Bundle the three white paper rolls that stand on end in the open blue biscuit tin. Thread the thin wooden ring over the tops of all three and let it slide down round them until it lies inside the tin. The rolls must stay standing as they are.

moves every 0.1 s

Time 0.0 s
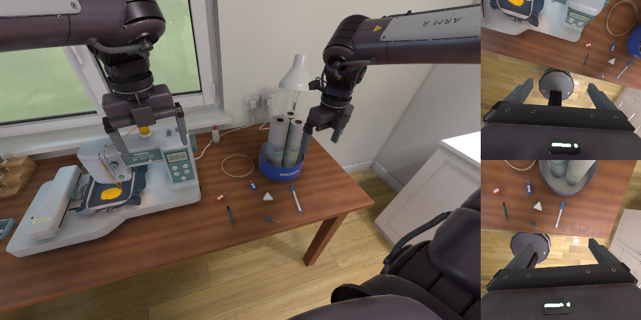C543 R560593366500600500590500544110e591505298 L455569334500600500590500544110e436498258

R500499498500500500460 L500499498
R499500499502500501460
R497501500504500503460 L499500498
R495503500507499506500
R493504501510499508460
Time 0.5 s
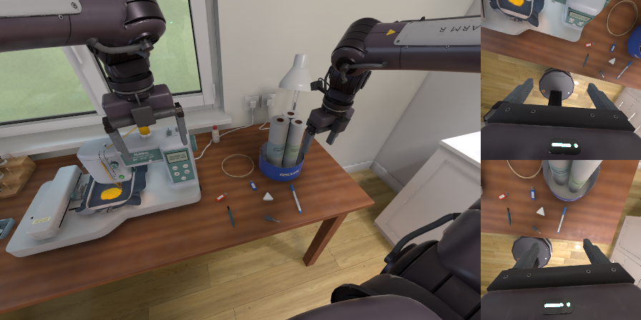C543 R558594366493599508589503545082e596508295 L455569334500600500590500544110e436498258

R492505502512499510460
R490506503513499511460
R488507503514499511470
R486508504515499511500e526535484
R481511507514498511500
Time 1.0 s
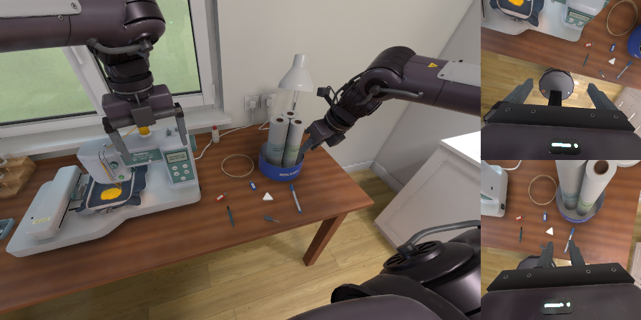C543 R551599370472590532587509549030e613525286 L455569334500600500590500544110e435498258

R475514510514497510500
R473515510510497506500
R476513509505498502500
R479513509502498500500
R483512508502499500500e497557523
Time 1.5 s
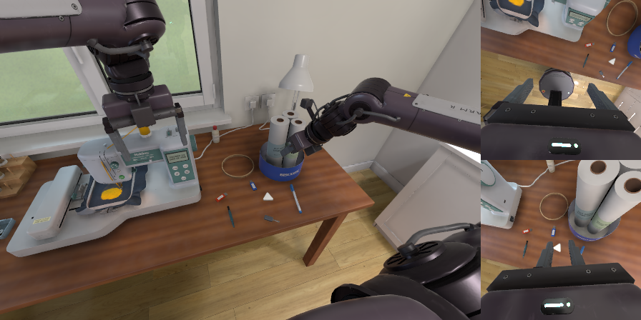C543 R538607376464583542584509554030e615541292 L455569334500600500590500544110e436498258

R482513508501499499500e489577524
R475515510500497498500e474578531
R469519511499496497500e465559533
R464520514499496495500e461536534
R461522516497496494500e458519536
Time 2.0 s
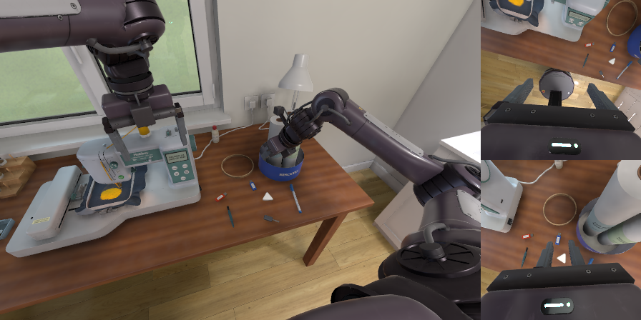C543 R522617383466586538581505559030e601573307 L455569334500600500590500544110e435498258

R459524518496496493500e454507537
R459525518496495493500e451499535
R459524518495495493500e450494531
R460525519495496494500
R461527518496496495500
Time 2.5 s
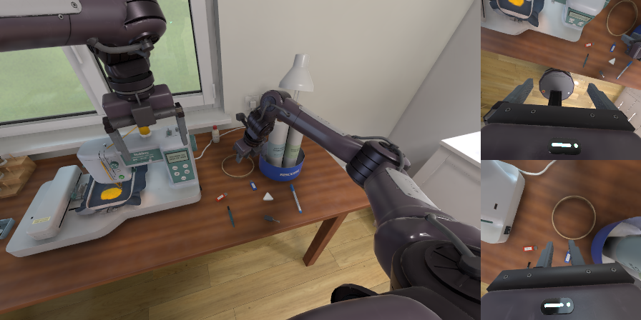C543 R500632394475593527575501566030e574573325 L455569334500600500590500544110e436498258

R463530517497495496500
R467532516499495498500
R473535513500496499500
R483531508501497500500
R492523504502498501500
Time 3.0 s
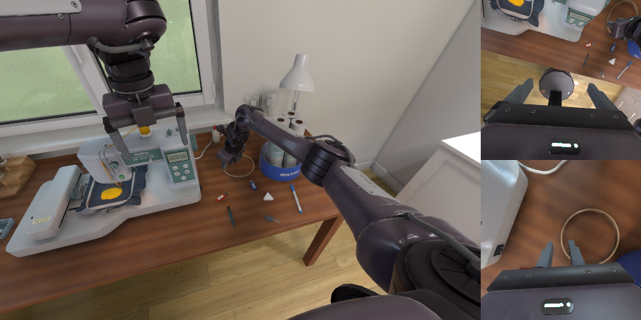C543 R485649402477594523569500572030e550575328 L455569334500600500590500544110e436498257

R498514501
R500505499
R500500498500500501500
hold
hold
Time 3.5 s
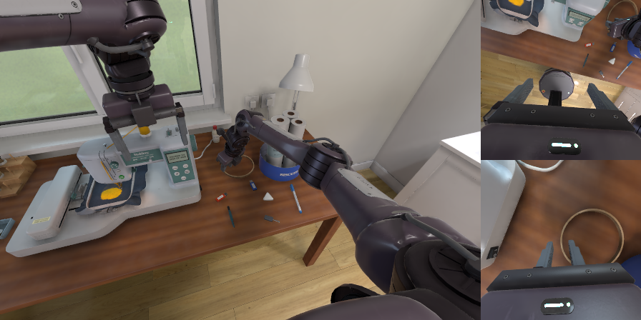C543 R485652402475594524569500572030e549576328 L455569334500600500590500544110e436498258

hold
R500499498
hold
hold
R500498496
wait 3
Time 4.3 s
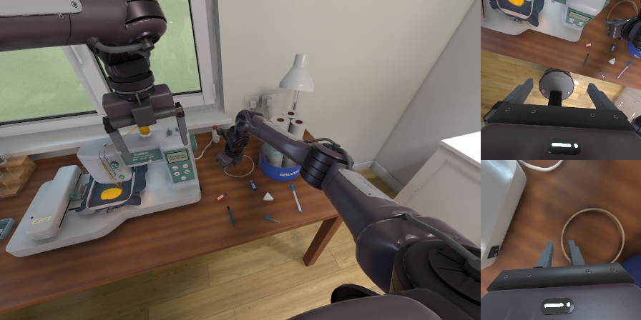C543 R485652402475594524569500572030e549577328 L455569334500600500590500544110e436498258

R500504498
R499510498
R499515498
R500517499
R500514498
